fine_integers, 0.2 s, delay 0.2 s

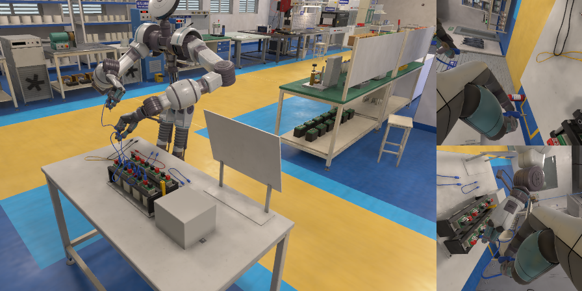R 663 236 378, 66 11 -74, -6 99 9, 0, tips 22 43 153, 25 70 155, 9 56 78. L 718 367 248, 69 -8 -72, 5 100 -7, 0, tips 21 -42 153, 25 -69 154, 9 -55 79. Base. Camera 1539 1655 920, -71 -55 -44, -62 78 3
66282,23601,37807,-341,24083,1357,0,2234,4302,15299,2476,7025,15489,887,5617,7832,71807,36702,24769,233,23748,-1035,0,2078,-4189,15276,2472,-6897,15427,858,-5508,7921,0,0,0

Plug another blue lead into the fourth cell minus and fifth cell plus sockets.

67868,26558,31760,297,23933,855,0,2397,5443,14982,2647,5869,15108,887,5620,7825,75487,40465,22585,-1561,24268,-753,25,2376,-5489,14976,2572,-5897,15127,858,-5608,7821,-2,-2,1
